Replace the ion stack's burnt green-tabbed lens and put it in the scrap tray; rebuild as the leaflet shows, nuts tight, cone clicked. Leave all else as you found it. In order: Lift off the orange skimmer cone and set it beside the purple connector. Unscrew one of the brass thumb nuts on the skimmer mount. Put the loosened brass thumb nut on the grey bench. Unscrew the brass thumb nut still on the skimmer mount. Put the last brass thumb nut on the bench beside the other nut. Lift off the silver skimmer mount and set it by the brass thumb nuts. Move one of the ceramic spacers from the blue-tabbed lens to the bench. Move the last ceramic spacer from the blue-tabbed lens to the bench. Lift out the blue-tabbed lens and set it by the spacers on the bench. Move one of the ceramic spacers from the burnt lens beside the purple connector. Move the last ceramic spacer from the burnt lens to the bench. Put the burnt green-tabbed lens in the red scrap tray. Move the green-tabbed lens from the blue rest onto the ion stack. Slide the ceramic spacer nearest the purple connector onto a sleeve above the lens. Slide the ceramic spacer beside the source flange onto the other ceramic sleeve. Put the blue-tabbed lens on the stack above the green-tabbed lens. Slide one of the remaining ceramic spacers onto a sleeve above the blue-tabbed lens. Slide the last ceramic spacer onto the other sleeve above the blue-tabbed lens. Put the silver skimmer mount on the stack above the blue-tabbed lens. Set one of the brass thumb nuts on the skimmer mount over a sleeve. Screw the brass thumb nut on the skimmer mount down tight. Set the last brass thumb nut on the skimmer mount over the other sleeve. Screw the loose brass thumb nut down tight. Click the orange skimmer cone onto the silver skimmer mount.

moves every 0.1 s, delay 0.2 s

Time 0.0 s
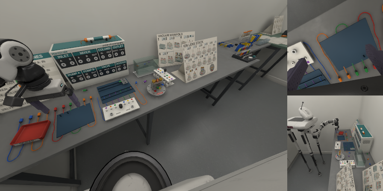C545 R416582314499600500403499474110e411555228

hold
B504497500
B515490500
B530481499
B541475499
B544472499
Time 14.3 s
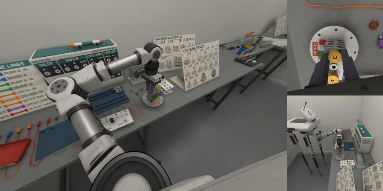C545 R512599359499600501433499574023e436557311

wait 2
R500500500499477500500
R500500500499454500500
R500500500500440500500
R500500500500440500500
R500500500500440500500
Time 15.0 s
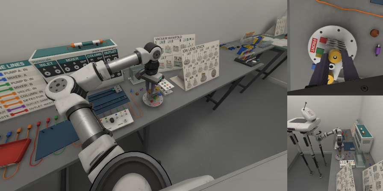C545 R512599359499600500405499533023e436553310

R500500500500440500500e502479492
R500500500500440500500e502482493
R500500500500440500500e500496498
R501500500500440500500
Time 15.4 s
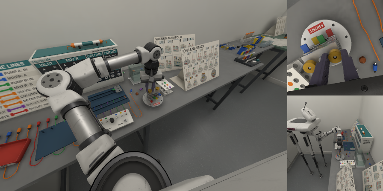C545 R512598359500600500408500461023e437546307

R501500500500440500500e499503501
R501500500500440500500
R500501500500440500500e499504501
R500501500500439500500e499502500
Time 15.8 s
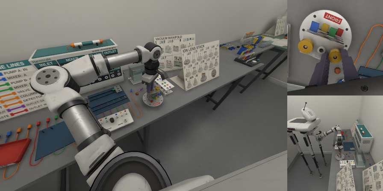C545 R512599359500600500467500406023e437545307

R500501500500439500500e500500500
R501501500500440500500e500500500
R501501500500440500500e500498499
R501501500500440500500e499504501
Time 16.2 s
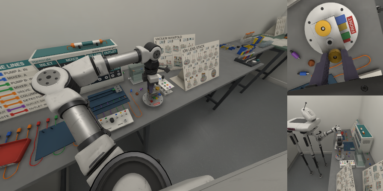C545 R512599359500600500557501418023e437545307

R500501500500440500500e500500500
R500501500500440500500e500502501
R500501500500440500500e500500500
R501501500500440500500e501499500
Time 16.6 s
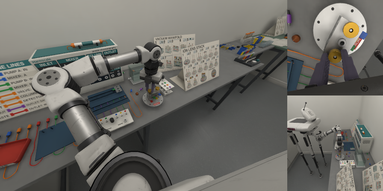C545 R512598359500600501597500476023e437545307

R501501500500440500500e500502501
R500501500500440500500
R500501500500440500500e500502501
R500501500500440500500e500500500
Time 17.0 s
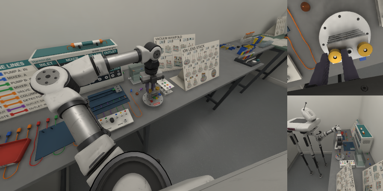C545 R512598359500600501583500556023e437545307

R501501500499440500500
R501501500500440500500e503487496
R500501500500443500510e500498499
R500501500500463500507
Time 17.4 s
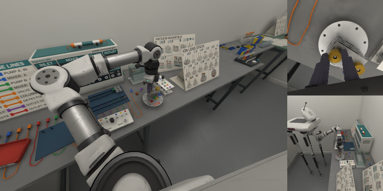C545 R512598359500600501515500599023e437542306

R500501500500484500500
hold
R501500500500504500500
R500500500500524500500
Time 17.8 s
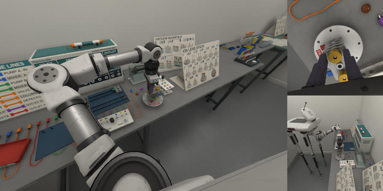C545 R512599359499600501471499596030e437543306

R500500500500545500500e497518506
R500500500500557500500
R500500500500560500500
R500500500500560500500
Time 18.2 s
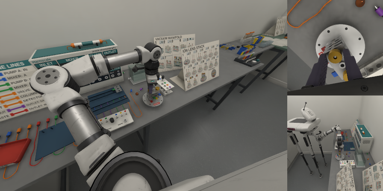C545 R512599359499600501521500598030e436548308

R500500500500560500500
R500500500500560500500e499519506
R500500500500560500500e500508503
R500500500500560500500e499502500
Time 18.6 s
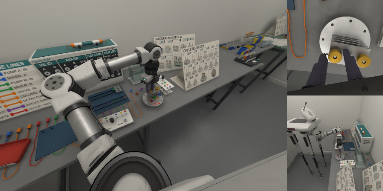C545 R512598359500600501581500559030e436555311

R499500500500560500500
R500500500500561500500e500498499
R500500501500561500500e500497499
R500500500500560500500
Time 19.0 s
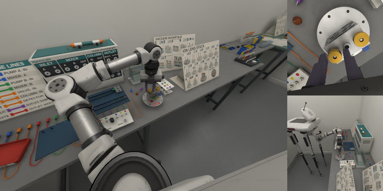C545 R512599359500600500595500469030e436556311

R500500500500560500500e500500500
R500501500500560500500e499499499
R500499500500560500500e500499500
R500500500500560500500e500497499
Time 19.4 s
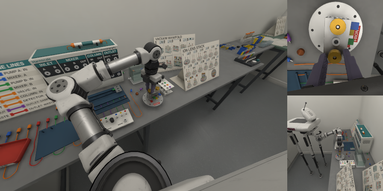C545 R512598359499600501541501409030e436555311

R500500500500560500500
R500500500500560500500e500503501
R501500500500560500500e500499500
R499500500500560500500
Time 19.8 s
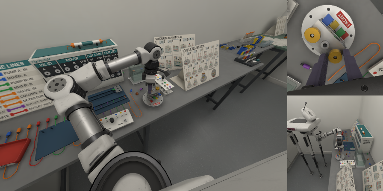C545 R512598359500600501470500405030e436556311

R499500500500560500500e500503501
R500501500500560500500e500498499
R500500500500560500500
R500500499500561500500e500497499
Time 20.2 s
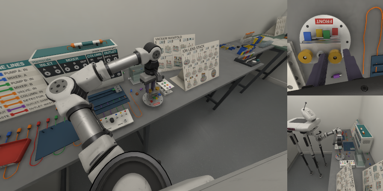C545 R512599359500600501409500459030e436556311

R500500500500561500500e500496499
R500500500500560500500
R500500500500556500500
R500500501500537500500
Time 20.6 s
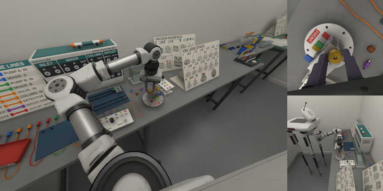C545 R512599359500600500408499540030e436556311

hold
R500500500500503500500
R500500500500500500470
R500500500
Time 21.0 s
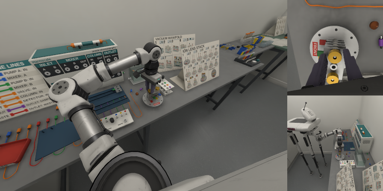C545 R512599359500600500434500575030e436559312

hold
hold
hold
hold
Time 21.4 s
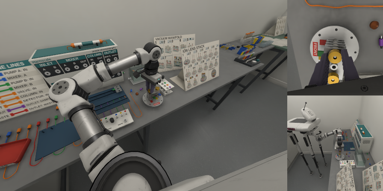C545 R512599359500600500434500575023e436559312

R500500500500477500500
R500500500500454500500
R500500500500441500500
R500500500500440500500
R500500500500440500500
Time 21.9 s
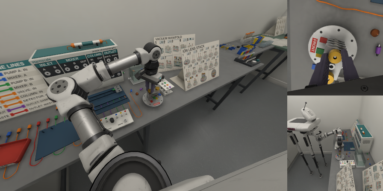C545 R512599359500600500410500543023e436555311

R500500500500440500500e503480494
R500500500500440500500
R500500500499439500500
R500500500499439500500e502494499
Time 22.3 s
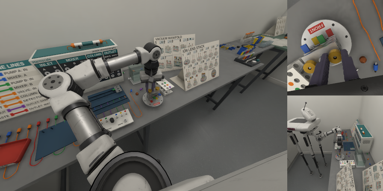C545 R512599359500600501407500462023e436547308

R501500500500440500500
R501500500500440501500e500504502
R501500500499440500500
R500500500499440500500e500502501
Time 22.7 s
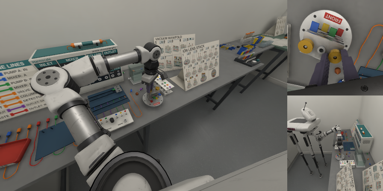C545 R512599359500600501476501403023e437545307

R500500500500440500500e500501501
R501500500500440500500e501500501
R501500500500440500500e500501501
R501500500500440500500
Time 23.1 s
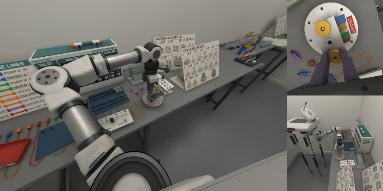C545 R512599359500600501556501417023e437545307

R500500500500439500500e500502501
R500500500500439500500e500501500
R500500500500440500500e500507503
R501500500500440500500e500500500
